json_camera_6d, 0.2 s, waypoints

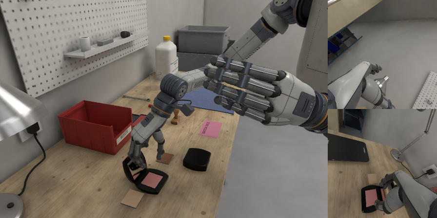R -40 146 676, 10 90 43, -90 27 -36, 39, tips 15 20 124, 24 74 125, 6 74 125, -10 40 66, -22 39 60. L 98 -58 369, -85 -33 40, 43 1 90, 96, tips 15 12 123, 21 -106 124, 4 -106 125, -13 -107 122, -28 -104 102. Camera 528, -2 -89 -45
{"right": {"position": [-0.040, 0.146, 0.676], "rotation": [0.435, 0.349, -0.830, -0.895, 0.268, -0.357], "gripper": 0.039, "thumb": [0.015, 0.020, 0.124], "index": [0.024, 0.074, 0.125], "middle": [0.006, 0.074, 0.125], "ring": [-0.010, 0.040, 0.066], "little": [-0.022, 0.039, 0.060]}, "left": {"position": [0.098, -0.058, 0.369], "rotation": [0.305, -0.942, -0.139, 0.428, 0.006, 0.904], "gripper": 0.096, "thumb": [0.015, 0.012, 0.123], "index": [0.021, -0.106, 0.124], "middle": [0.004, -0.106, 0.125], "ring": [-0.013, -0.107, 0.122], "little": [-0.028, -0.104, 0.102]}}

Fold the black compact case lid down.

{"right": {"position": [-0.060, 0.128, 0.679], "rotation": [0.152, 0.407, -0.901, -0.983, 0.156, -0.095], "gripper": 0.028, "thumb": [0.015, 0.024, 0.124], "index": [0.024, 0.070, 0.125], "middle": [0.006, 0.070, 0.125], "ring": [-0.010, 0.041, 0.066], "little": [-0.021, 0.039, 0.059]}, "left": {"position": [0.098, -0.058, 0.369], "rotation": [0.305, -0.942, -0.138, 0.428, 0.006, 0.904], "gripper": 0.096, "thumb": [0.015, 0.012, 0.123], "index": [0.021, -0.106, 0.124], "middle": [0.004, -0.106, 0.125], "ring": [-0.013, -0.107, 0.122], "little": [-0.028, -0.104, 0.102]}}
